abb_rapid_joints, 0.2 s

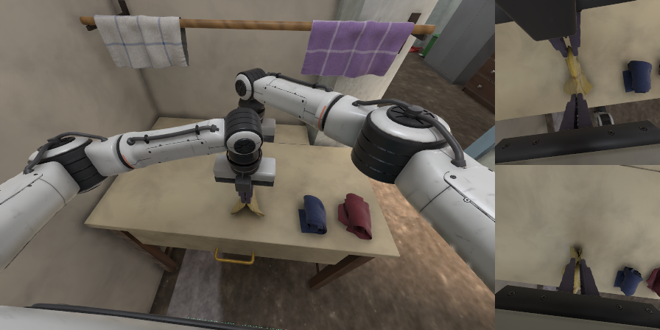R joints 85 -10 -94 38 95 -89 -132, 537 39 902, -11 0 -99, -1 -100 0, 12. L joints 69 20 -77 105 66 -99 80, 422 39 902, 11 0 -99, -1 -100 0, 3. Torso joints 390. Base. Head 6 49. Camera 148 8 1357, 66 7 -75, 10 -100 0
T_ROB_R: MoveAbsJ [85.4,-9.9,-94.4,37.8,94.6,-88.6,-131.9], vmax, fine, tool0;
T_ROB_R: g_MoveTo 12.0;
T_ROB_L: MoveAbsJ [69.2,20.1,-77.1,105.0,66.2,-98.8,79.8], vmax, fine, tool0;
T_ROB_L: g_MoveTo 3.2;
Set_torso [390.4];
Set_base [0.0,0.0,0.0];
Set_head [5.7,48.7];

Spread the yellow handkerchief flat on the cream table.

T_ROB_R: MoveAbsJ [85.2,-10.0,-94.5,37.8,94.5,-88.5,-131.9], vmax, fine, tool0;
T_ROB_R: g_MoveTo 6.1;
T_ROB_L: MoveAbsJ [68.8,20.1,-77.0,104.9,65.8,-98.9,79.7], vmax, fine, tool0;
T_ROB_L: g_MoveTo 5.1;
Set_torso [391.7];
Set_base [0.1,0.0,0.0];
